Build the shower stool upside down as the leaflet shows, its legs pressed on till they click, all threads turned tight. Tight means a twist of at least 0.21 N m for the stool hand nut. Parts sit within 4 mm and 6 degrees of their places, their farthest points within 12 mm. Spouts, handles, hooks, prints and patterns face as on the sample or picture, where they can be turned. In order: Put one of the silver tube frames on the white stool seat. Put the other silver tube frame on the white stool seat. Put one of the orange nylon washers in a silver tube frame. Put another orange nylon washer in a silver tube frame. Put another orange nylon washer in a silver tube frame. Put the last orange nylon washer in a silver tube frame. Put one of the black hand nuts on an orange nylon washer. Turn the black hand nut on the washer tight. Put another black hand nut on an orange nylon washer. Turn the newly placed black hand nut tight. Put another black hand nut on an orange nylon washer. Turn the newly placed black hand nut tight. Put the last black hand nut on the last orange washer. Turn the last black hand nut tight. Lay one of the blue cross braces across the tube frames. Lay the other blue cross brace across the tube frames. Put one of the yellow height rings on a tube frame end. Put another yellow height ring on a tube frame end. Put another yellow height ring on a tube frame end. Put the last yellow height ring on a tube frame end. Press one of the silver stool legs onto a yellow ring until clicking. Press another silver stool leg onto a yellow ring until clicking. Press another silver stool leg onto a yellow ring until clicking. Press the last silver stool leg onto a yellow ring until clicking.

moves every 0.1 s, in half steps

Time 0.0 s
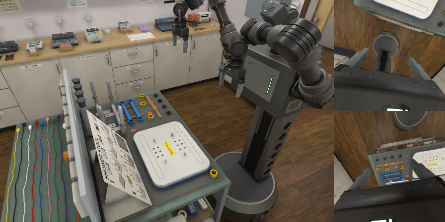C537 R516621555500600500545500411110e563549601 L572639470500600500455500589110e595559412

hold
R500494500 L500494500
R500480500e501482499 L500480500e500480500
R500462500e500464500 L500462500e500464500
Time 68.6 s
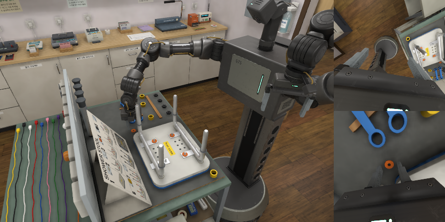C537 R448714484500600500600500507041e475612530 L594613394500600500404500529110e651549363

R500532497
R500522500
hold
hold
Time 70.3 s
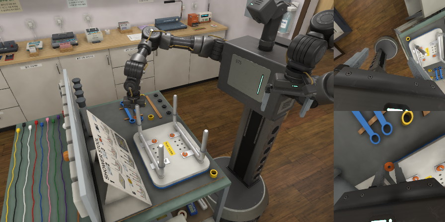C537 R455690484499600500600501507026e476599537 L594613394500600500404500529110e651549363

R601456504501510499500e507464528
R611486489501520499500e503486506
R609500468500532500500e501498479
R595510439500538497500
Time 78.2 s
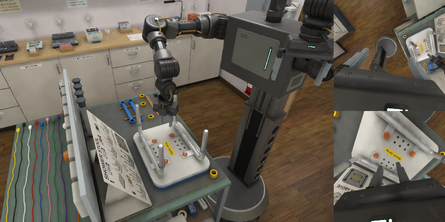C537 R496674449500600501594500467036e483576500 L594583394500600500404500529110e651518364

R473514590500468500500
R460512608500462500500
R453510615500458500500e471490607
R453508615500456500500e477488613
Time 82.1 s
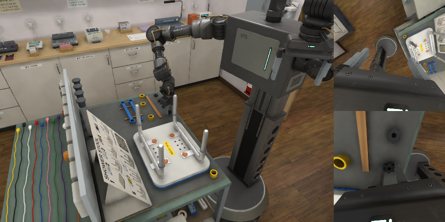C537 R500714525500600500572500570029e482607570 L594583394500600500404500529110e651518363

R488440469500488500500
R478442441500480500500e475460447
R470444415500472500500
R465452402503470500500
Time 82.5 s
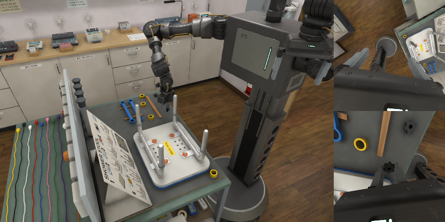C537 R495703513500600500561500580029e478599563 L594583394500600500404500529110e651518364

R462460397503470500500
R462464394500470500500
R468468396499470501500
R474470393499468501500
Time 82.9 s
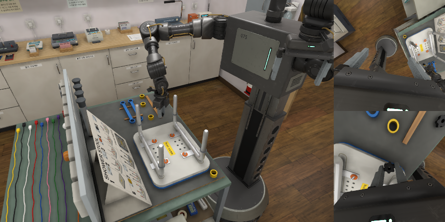C537 R488696492500600500543500590029e475594544 L594583394500600500404500529110e651518364

R486472389499470501500e501480397
R500476385500470500500e506480394
R516482386500470500500e513484392
R531488390500468500500e520492390
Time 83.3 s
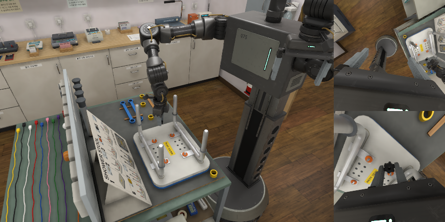C537 R489691469500600500523500597029e476591523 L594583394500600500404500529110e651518364

R547492396499470501500
R560498403499470501500
R572502408500470500500
R578508414500470500500
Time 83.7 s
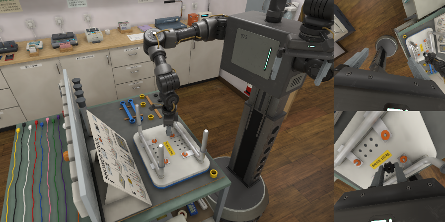C537 R501691450500600500502500600029e482592502 L594583394500600500404500529110e651518364

R581512416500470500500
R579516421500470500500e555512409
R571526427499472499500e556516416
R560536438499474499500
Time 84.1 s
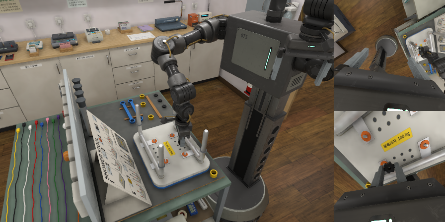C537 R516695435500600500482500598029e493594484 L594583394500600500404500529110e651518363

R537544463499482501500
R515540484499492501500
R501528499
R499512501
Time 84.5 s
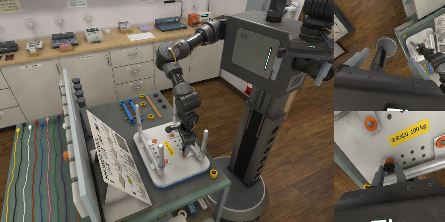C537 R519702431500600500476500597029e498600478 L594583394500600500404500529110e651518363

hold
R501500501
hold
hold
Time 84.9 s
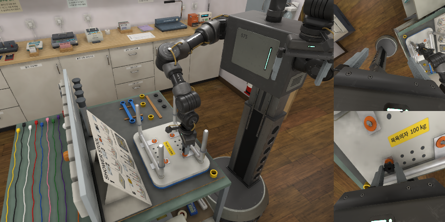C537 R519702431500600500476500597029e498600478 L594583394500600500404500529110e651518363

hold
hold
R500502500
R501504499
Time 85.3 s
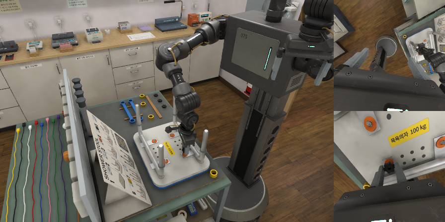C537 R519703431500600500476500597029e498600478 L594583394500600500404500529110e651518363

R501508499
R501510499
R500510500
R499508499
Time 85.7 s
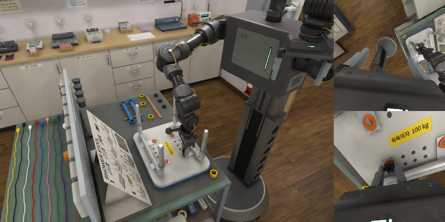C537 R520705431500600500476500597029e499602478 L594583394500600500404500529110e651518363

R499508499
R500510500
R501508501
hold
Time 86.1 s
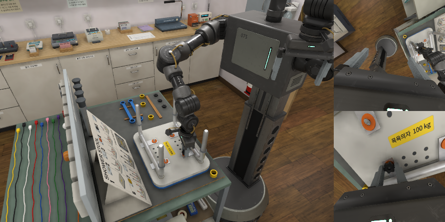C537 R519706431500600500476500597029e499603478 L594583394500600500404500529110e651518363

hold
R500502500500528500500
R500502500500560500500
R500502500500592500500
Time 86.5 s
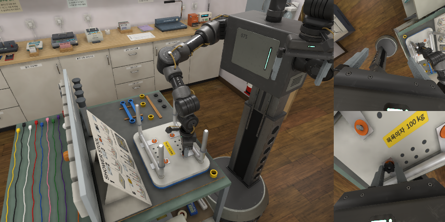C537 R519706431500600500502500600029e499605478 L594583394500600500404500529110e651518363

R500502500500610500500
R500502500500620500500e499530513
R500502500500622500500
R500502500500620500500e500526511
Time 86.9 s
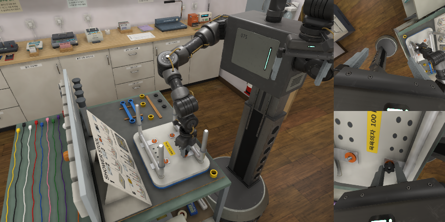C537 R519706431500600500573500569029e499610481 L594583394500600500404500529110e651518363

R500502500500622500500e502516504
R500502500500622500500e501502499
R500502500500622500500e501502499
R500502500499622499500e499502501
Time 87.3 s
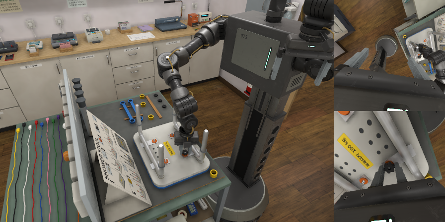C537 R519706431500600500600500493029e499612481 L594583394500600500404500529110e651518364

R500502500499618499500e499506504
R500502500500606500500
R500502500500580500512
R501502499500524500500
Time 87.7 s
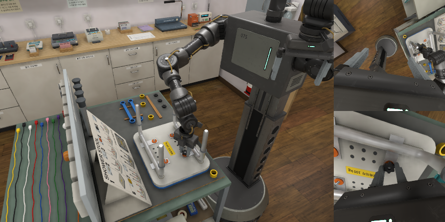C537 R519706431500600500577500436033e499614482 L594583394500600500404500529110e651518363

R501502499500462500500
R500500500500414500500
R500498500500392500500e497468489
R501498501500382500500
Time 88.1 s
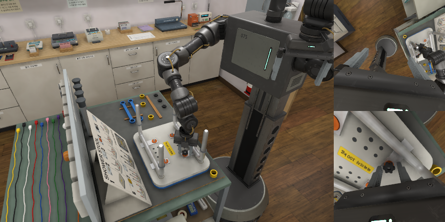C537 R519707431500600500599500488041e499612481 L594583394500600500404500529110e651518363

R501498501500380500500
R501500501500380500500e502466486
R499500501500380500500
R499500501500380500500
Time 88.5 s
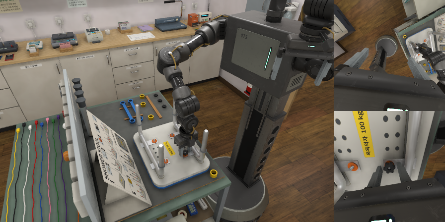C537 R519706431500600500576500565041e499605478 L594583394500600500404500529110e651518363

R501500501500378500500e508464480
R500500500500380500500e507472484
R499498501500380500500e504482490
R501498501501380499500e500496500
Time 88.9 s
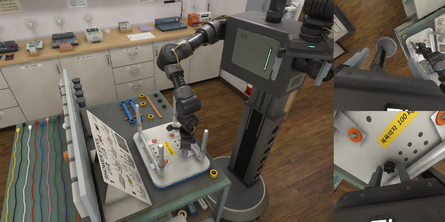C537 R519706431500600500504500600041e500600475 L594583394500600500404500529110e651518364

R500498500500380500500e500502500
R500502500500380500500e501502499
R497500500500378500500e500498500
R499500499500378500500e500502500
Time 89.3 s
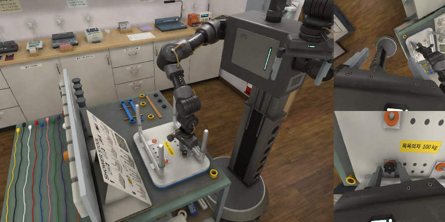C537 R519706431500600500429500571041e500599475 L594583394500600500404500529110e651518363

R500500500500380500500
R501500501500378500500e499498501
R500498500500380500500e499502501
R499500501500380500500e497506503
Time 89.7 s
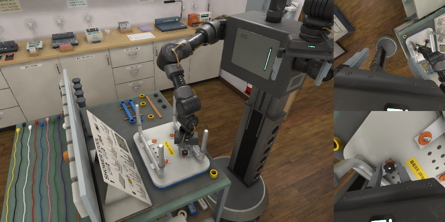C537 R519706431500600500400500497041e500599475 L594583394500600500404500529110e651518364

R500500500500382500500e500502500
R500500500500394500500
R500500500500420500481e497504506
R500500500500478500500
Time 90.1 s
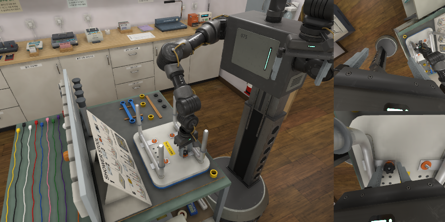C537 R519706431500600500422499438041e500599475 L594583394500600500404500529110e651518364

R500500500501540499500
R500500500500586500500
R500500500500610500500
R500500500499620499500
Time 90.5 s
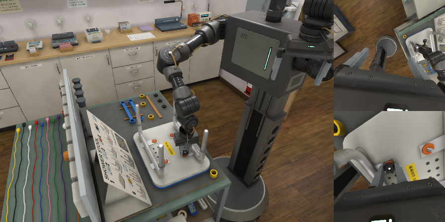C537 R519706431500600500400500491030e499604478 L594583394500600500404500529110e651518363

R500500500500622500492
R500500500500622500500
R500500500500620500500
R500500500500620500500e499526513
